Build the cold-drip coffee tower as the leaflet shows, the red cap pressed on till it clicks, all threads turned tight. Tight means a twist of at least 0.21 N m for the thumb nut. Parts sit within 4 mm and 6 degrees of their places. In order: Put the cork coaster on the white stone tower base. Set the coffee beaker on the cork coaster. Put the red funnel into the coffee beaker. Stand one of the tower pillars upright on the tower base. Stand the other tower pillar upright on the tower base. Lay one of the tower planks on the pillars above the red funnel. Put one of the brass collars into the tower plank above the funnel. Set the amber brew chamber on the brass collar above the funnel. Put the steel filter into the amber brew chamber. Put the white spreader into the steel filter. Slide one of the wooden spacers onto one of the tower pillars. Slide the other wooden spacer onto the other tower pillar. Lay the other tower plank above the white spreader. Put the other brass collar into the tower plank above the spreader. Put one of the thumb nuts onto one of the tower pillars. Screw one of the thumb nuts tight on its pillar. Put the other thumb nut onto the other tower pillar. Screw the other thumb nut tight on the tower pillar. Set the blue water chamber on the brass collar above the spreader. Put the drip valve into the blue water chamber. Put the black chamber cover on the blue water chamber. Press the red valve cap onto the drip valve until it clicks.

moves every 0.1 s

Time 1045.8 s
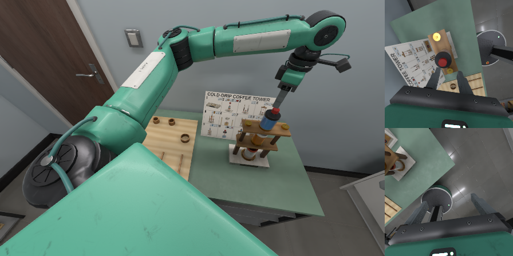C549 R628585266499600500578500438110e648541176 L577576344501600500439501421047e486538364 E538549

L461490477e474497508
L458493476500500500504e472498508
L458496475
L462497477
L470497482
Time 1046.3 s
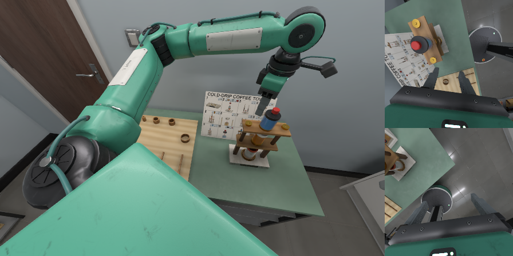C549 R628585266500600500578500438110e648541176 L557573332502600501439502421051e472537367 E538549

L479498488
L489499494
hold
hold
hold
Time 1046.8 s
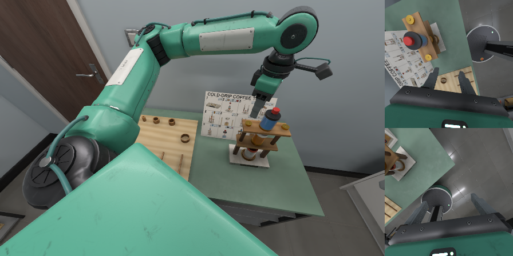C549 R628585266500600500578500438110e648541176 L553573330501600501439501421051e469537368 E538549

hold
hold
hold
hold
hold
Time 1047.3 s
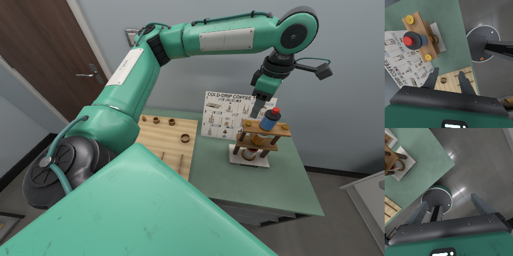C549 R628585266500600500578500438110e648541176 L554573330501600500439501421051e469537368 E538549

hold
hold
hold
hold
hold
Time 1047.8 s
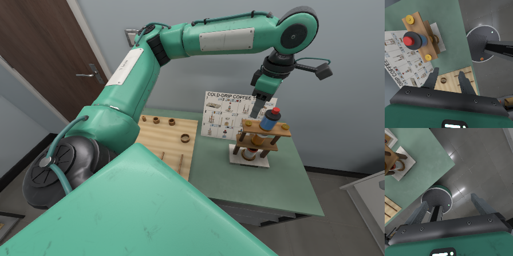C549 R628585266500600500578500438110e648541176 L554573330501600500439501421051e469537368 E538549

done
